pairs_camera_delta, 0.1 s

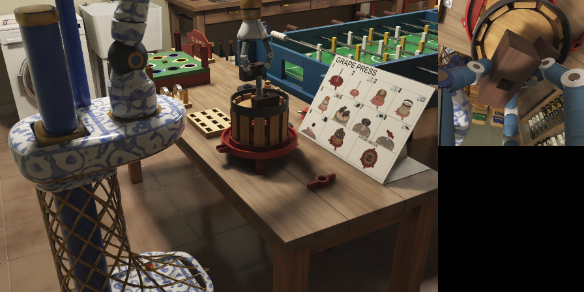R 108 -239 1429, 6 96 27, 44 22 -87, 42, tips 0 -32 146, 24 13 146, -23 14 147. Base. Camera 707, -4 -89 -45

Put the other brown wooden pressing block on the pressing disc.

position x=+0 y=+27 z=+14 rotation rx=+0.4 ry=-0.1 rz=-0.2 grip=-15 thumb thumb_x=+0 thumb_y=+10 thumb_z=-3 index index_x=-3 index_y=-7 index_z=-2 middle middle_x=+3 middle_y=-6 middle_z=-2 | base forward=+0 left=+0 turn_left=+0.0
